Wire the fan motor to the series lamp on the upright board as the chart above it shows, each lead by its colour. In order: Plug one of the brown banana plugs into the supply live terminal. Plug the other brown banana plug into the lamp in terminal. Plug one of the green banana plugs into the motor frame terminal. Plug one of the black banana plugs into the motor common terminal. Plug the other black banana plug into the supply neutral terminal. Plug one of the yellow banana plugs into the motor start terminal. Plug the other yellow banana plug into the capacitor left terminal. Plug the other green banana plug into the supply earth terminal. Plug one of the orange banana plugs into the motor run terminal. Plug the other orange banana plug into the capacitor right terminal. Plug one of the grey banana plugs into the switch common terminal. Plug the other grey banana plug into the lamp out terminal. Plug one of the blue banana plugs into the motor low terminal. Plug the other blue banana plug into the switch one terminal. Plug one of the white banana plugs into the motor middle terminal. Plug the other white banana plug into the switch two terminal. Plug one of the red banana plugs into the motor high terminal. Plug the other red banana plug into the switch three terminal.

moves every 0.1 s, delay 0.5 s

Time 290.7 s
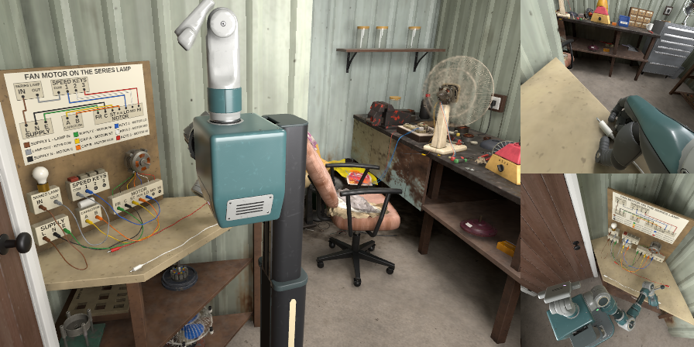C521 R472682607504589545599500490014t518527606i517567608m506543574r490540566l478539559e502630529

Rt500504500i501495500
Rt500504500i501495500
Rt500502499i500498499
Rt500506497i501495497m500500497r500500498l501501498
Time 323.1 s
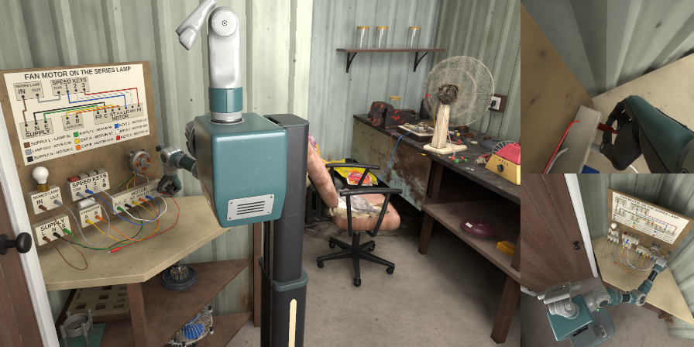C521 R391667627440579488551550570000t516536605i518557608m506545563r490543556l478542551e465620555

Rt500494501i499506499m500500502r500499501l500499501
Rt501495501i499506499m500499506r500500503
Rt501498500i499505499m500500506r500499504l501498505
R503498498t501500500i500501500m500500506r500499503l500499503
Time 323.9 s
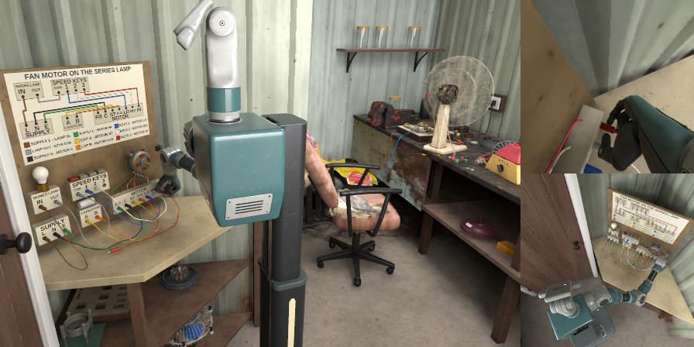C521 R390666627439579488550550571010t516530606i518564608m506544565r490542557l478541552e466620554

R519488452509478501500e547507478
R506493444509479501500
R496497441508480500500
R492499440508481500500
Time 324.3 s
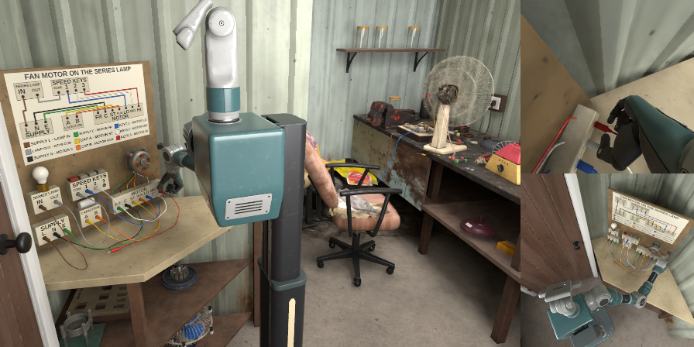C521 R394663626440579486547548574010t517530606i518565608m506544573r490540564l479539558e471621553

R490500440507482501500
R490500440506482501500e518503483
R488500440507482501500e515501487
R488501441507483501500e511502487
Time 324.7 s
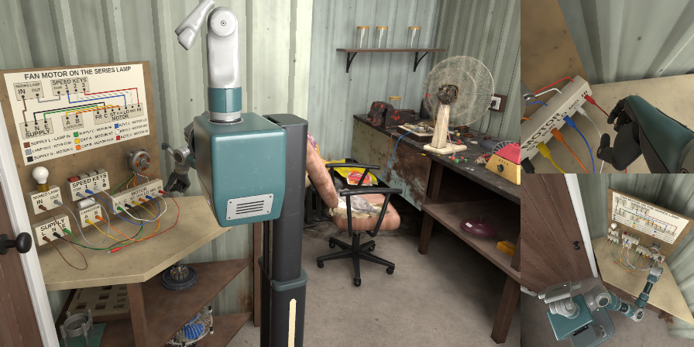C521 R403657607444580480521538590010t517530606i518565608m506544574r490540566l479539559e491624544

R488502441507482500500e509502487
R488503441507481500500e507502489
R488504442508479501500e506501493
R489507446509478501500e506499497
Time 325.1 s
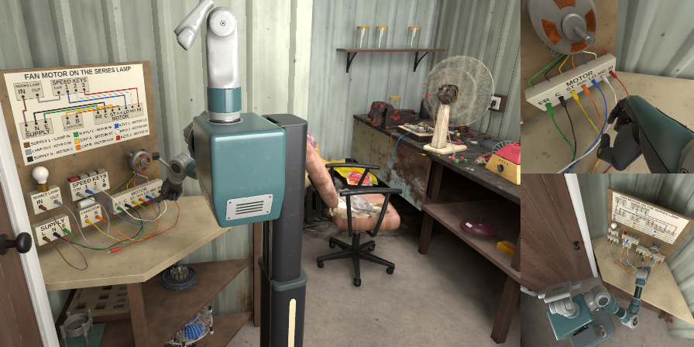C521 R399657581450583474495527596010t517530606i518565608m506544574r490540566l479539559e500627535

R493512463509479501500e506493505
R496516481508481501500
R498519493506485501500
R500518498504490500500
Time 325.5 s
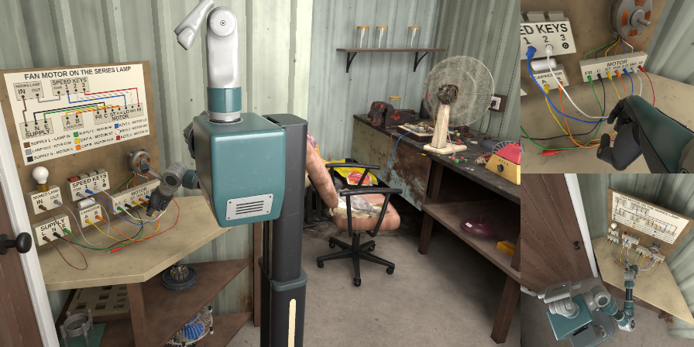C521 R395658555457586471469516594010t517530606i518565608m506544574r490540566l479539559e505628529

R500511500502495500500
hold
R500500499
hold
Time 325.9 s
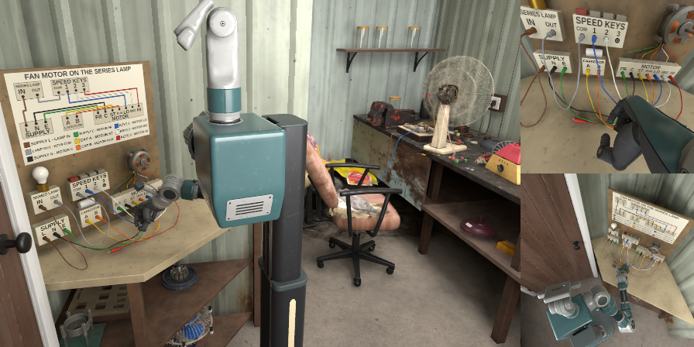C521 R392663539465589471441503581010t517530606i518565608m506544574r490540566l479539559e507626530

R499500498
R494502495
R489505492500499500500
R483508489500498500500
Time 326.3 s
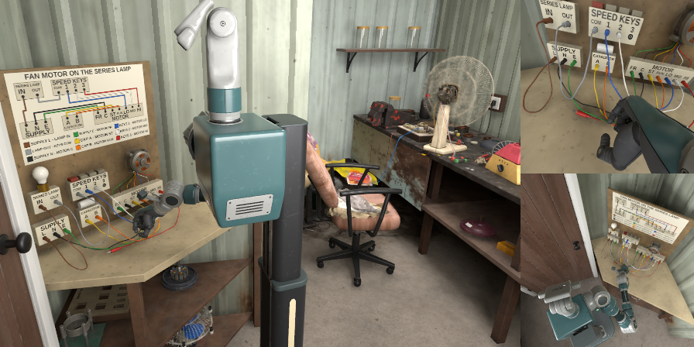C521 R392668539467590471434500575010t517530606i518565608m506544574r490540566l479539559e508624532

R479511486500497500500
R478512486500497500500
R480512487500498500500
R484511489500499500500
R488510492
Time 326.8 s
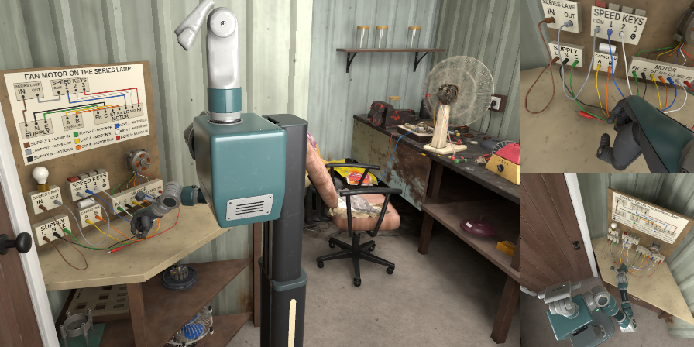C521 R389670537468590471433500574010t517530606i518565608m506544574r490540566l479539559e504627531

R492508494
R495506497
R497504500
R497503503
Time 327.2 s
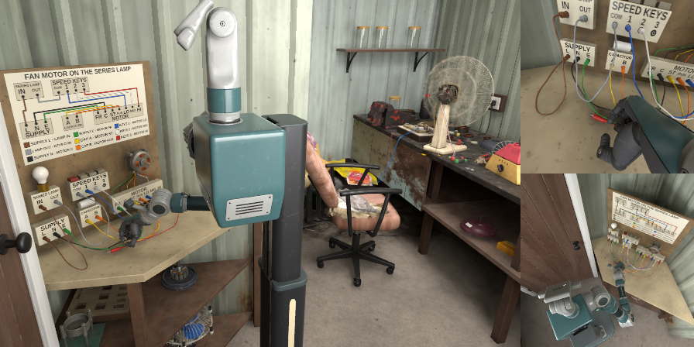C521 R381674532469590469431500572010t517530606i518565608m506544574r490540566l479539559e497632530

R496501504
R496500504
R496502504
R496503504
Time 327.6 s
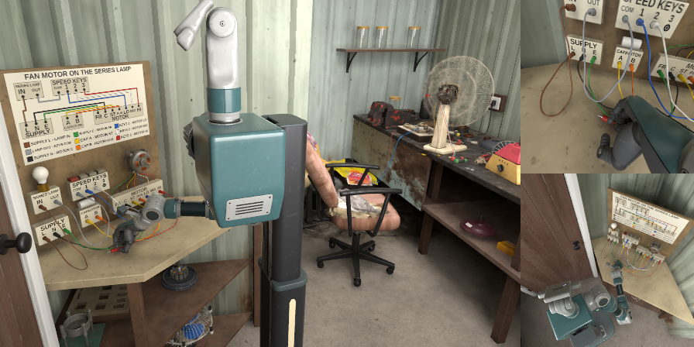C521 R377678529469590469430500572010t517530606i518565608m506544574r490540566l479539559e493635528

R497505504
R498506503
R499506501
R501506499i499503503
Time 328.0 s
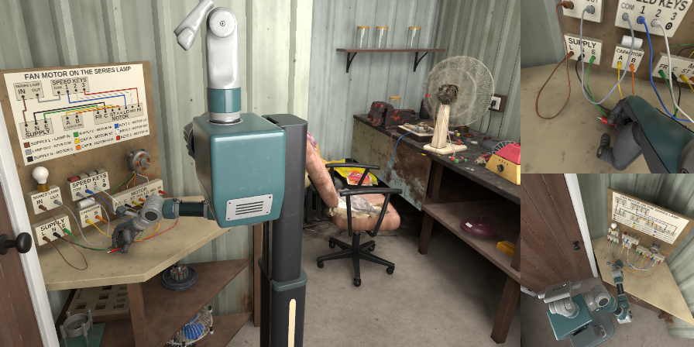C521 R375679531469590469430500572010t517530606i518565608m506544574r490540566l479539559e491635529

R504506496e503498502
R507506492i498504504e506498499
R509506491i498505505e507500495
R509506490
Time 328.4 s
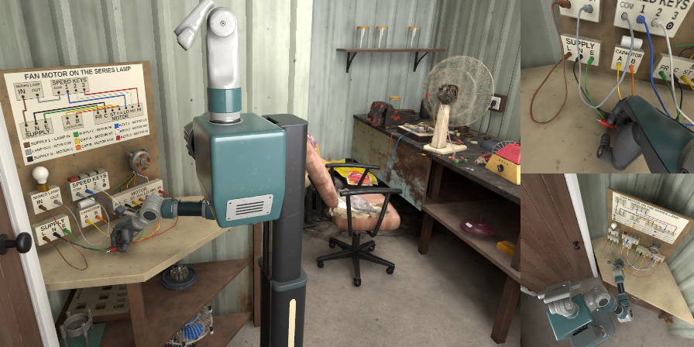C521 R373680533468590470430500572009t517530606i518563606m506544574r490540566l479539559e490635530

R507507492
R505507495i498505504
hold
Ri498505504
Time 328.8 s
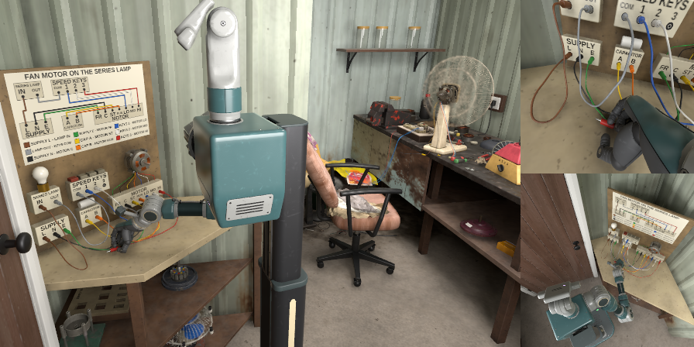C521 R374680532468590470430499572009t517530606i518563605m506544574r490540566l479539559e491634530

hold
Ri498506504
hold
R501507498
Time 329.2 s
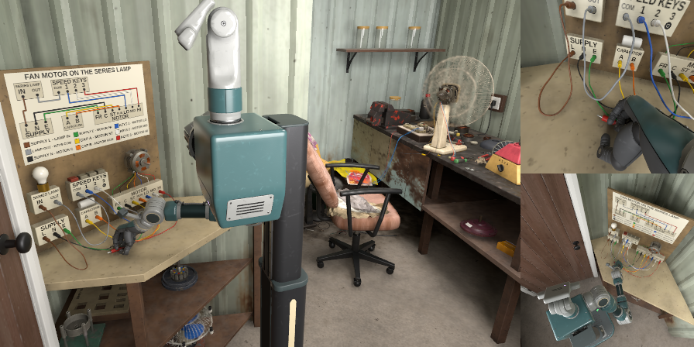C521 R376680529468590470430499572009t517530606i518563607m506544574r490540566l479539559e493635527

R503506496
R505505494
R507504492
R507503492i499504502
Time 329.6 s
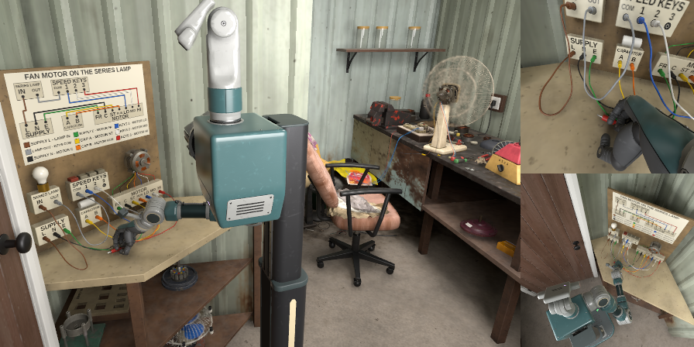C521 R377680529467590470430499572009t517530606i518564608m506544574r490540566l479539559e493635527

R506502494i499502500
R504501496i500500499
R502498497i500498499
R500495499i500497499
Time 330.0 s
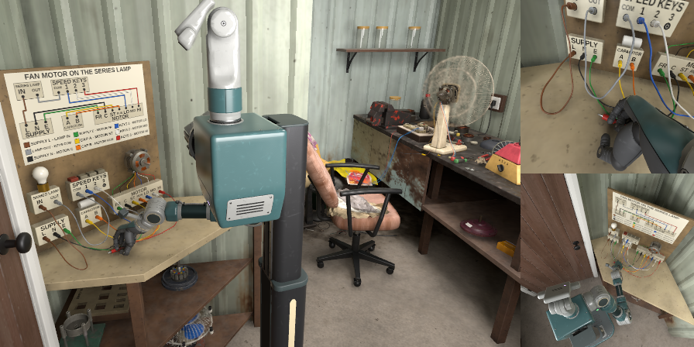C521 R377679528467590470430499572010t517530606i517566609m506544574r490540566l479539559e494635527

R500492503i500497498
R500491507i500497498
R499493510i500498499
R498496511
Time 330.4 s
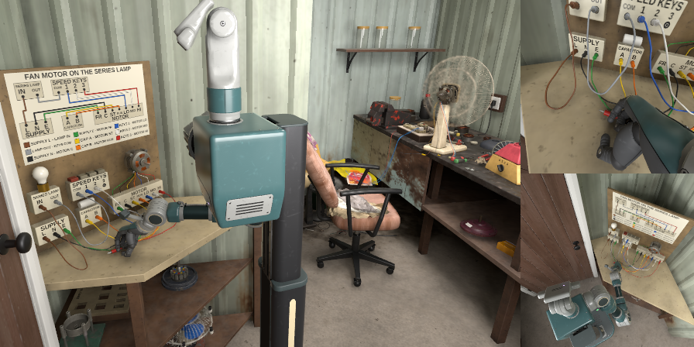C521 R380680526468590470430500572012t517530606i517569610m506544574r490540566l479539559e496635525

R499498510
R500499506
R500500502
R500500500
